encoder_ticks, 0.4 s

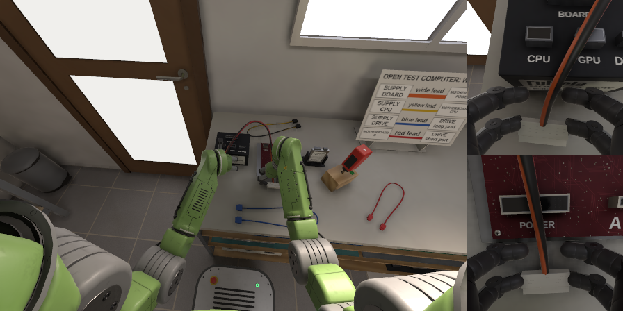R joints -10 -8 44 71 134 128 -126, 503 -126 859, 9 0 -100, 0 -100 0, 31, tips 18 -23 130, 18 23 130, -18 32 132, -18 -31 131. L joints -17 -26 56 75 145 88 -99, 551 94 898, 55 -1 -83, 0 -100 0, 31, tips 18 23 131, 18 -24 130, -18 -31 133, -18 29 130. Torso joints 750. Base. Camera 105 7 1586, 58 5 -81, 9 -100 0
1933,1952,2552,2859,3569,3502,620,31,18,-23,130,18,23,130,-18,32,132,-18,-31,131,1852,1753,2691,2906,3695,3046,927,31,18,23,131,18,-24,130,-18,-31,133,-18,29,130,750,0,0,2048

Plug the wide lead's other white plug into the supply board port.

1935,1980,2552,2810,3550,3537,597,31,18,-23,130,18,24,130,-18,-3,113,-18,3,112,1860,1782,2698,2868,3693,3092,898,31,18,24,131,18,-24,130,-18,4,113,-18,-4,113,750,0,0,2048
